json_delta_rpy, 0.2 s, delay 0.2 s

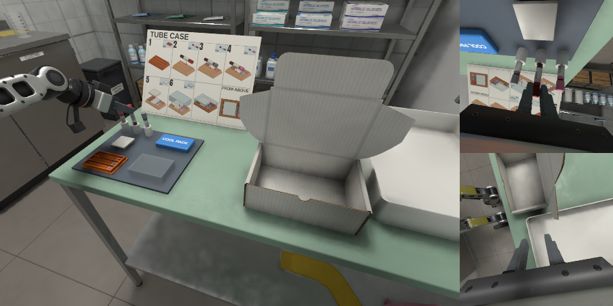R 495 -269 266, 1 21 -98, 100 -8 0, 32. L 627 464 99, 72 -25 -64, 32 95 0, 14. Base. Head 13 39. Camera 123 20 412, 75 18 -64, 23 -97 0

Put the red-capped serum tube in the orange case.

{"left": {"position": {"x": -13.4, "y": 1.9, "z": 6.0}, "rotation": {"roll": 7.6, "pitch": 2.0, "yaw": -2.7}, "grip": 0.09}}
